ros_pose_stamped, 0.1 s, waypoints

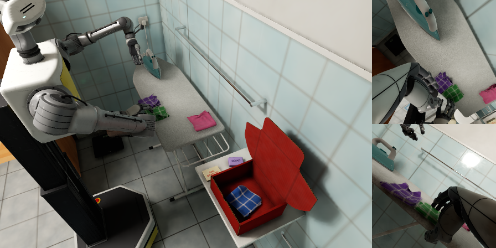R 422 222 42, 58 12 -81, 79 17 59, 63, tips 12 11 134, 25 90 135, 6 90 135, -12 92 131. L 503 484 261, 0 -93 -38, 1 -38 93, 22, tips 15 -31 134, 25 -69 136, 7 -70 135, -11 -70 131. Base. Camera 283 -881 999, 24 67 -70, 92 -39 -6
right_pose: {position: {x: 0.4217, y: 0.2225, z: 0.0421}, orientation: {x: 0.595, y: 0.741, z: 0.242, w: 0.197}}
right_gripper: {position: 0.0626}
right_thumb: {thumb_x: 0.0122, thumb_y: 0.0115, thumb_z: 0.1340}
right_index: {index_x: 0.0251, index_y: 0.0900, index_z: 0.1349}
right_middle: {middle_x: 0.0063, middle_y: 0.0904, middle_z: 0.1351}
right_ring: {ring_x: -0.0117, ring_y: 0.0916, ring_z: 0.1311}
left_pose: {position: {x: 0.5026, y: 0.4837, z: 0.2608}, orientation: {x: 0.829, y: 0.002, z: -0.003, w: 0.559}}
left_gripper: {position: 0.0218}
left_thumb: {thumb_x: 0.0154, thumb_y: -0.0315, thumb_z: 0.1343}
left_index: {index_x: 0.0246, index_y: -0.0694, index_z: 0.1356}
left_middle: {middle_x: 0.0067, middle_y: -0.0695, middle_z: 0.1352}
left_ring: {ring_x: -0.0111, ring_y: -0.0701, ring_z: 0.1313}
base: {forward: 0.0000, left: 0.0000, turn_left: 0.000}

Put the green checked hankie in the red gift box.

right_pose: {position: {x: 0.4278, y: 0.2228, z: 0.0257}, orientation: {x: 0.592, y: 0.742, z: 0.246, w: 0.197}}
right_gripper: {position: 0.0623}
right_thumb: {thumb_x: 0.0123, thumb_y: 0.0115, thumb_z: 0.1339}
right_index: {index_x: 0.0251, index_y: 0.0888, index_z: 0.1349}
right_middle: {middle_x: 0.0062, middle_y: 0.0901, middle_z: 0.1352}
right_ring: {ring_x: -0.0117, ring_y: 0.0911, ring_z: 0.1311}
left_pose: {position: {x: 0.5029, y: 0.4836, z: 0.2608}, orientation: {x: 0.831, y: 0.002, z: -0.003, w: 0.557}}
left_gripper: {position: 0.0219}
left_thumb: {thumb_x: 0.0151, thumb_y: -0.0319, thumb_z: 0.1343}
base: {forward: -0.0005, left: -0.0004, turn_left: 0.000}
